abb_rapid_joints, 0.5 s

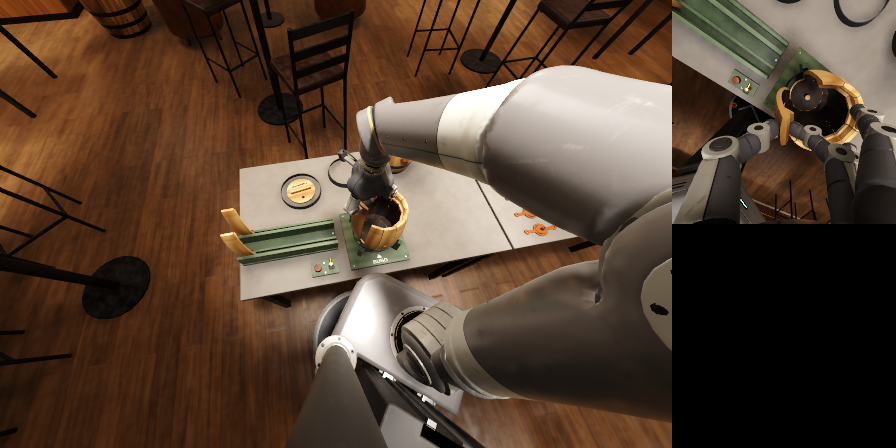R joints -57 0 -11 129 -15 58 50, 318 266 345, 0 1 -100, 94 -34 0, 9, tips 0 -18 175, 30 95 176, 0 14 177, -30 97 176. Torso joints 831. Base. Camera -7 184 917, 37 20 -91, 47 -88 0
MoveAbsJ [-57.2,0.3,-11.5,129.5,-15.0,58.2,49.9], vmax, fine, tool0;
g_MoveTo 8.8;
Set_thumb [0.0,-17.8,175.1];
Set_index [30.3,94.8,175.9];
Set_middle [0.0,14.3,177.2];
Set_ring [-30.3,97.2,175.7];
Set_torso [830.6];
Set_base [0.0,0.0,0.0];

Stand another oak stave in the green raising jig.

MoveAbsJ [-56.6,0.0,-11.9,129.7,-15.9,58.9,50.8], vmax, fine, tool0;
g_MoveTo 0.0;
Set_thumb [0.0,-3.4,169.4];
Set_index [30.3,94.9,175.8];
Set_middle [0.0,-7.5,167.4];
Set_ring [-30.3,96.8,175.9];
Set_base [-0.2,0.0,0.0];
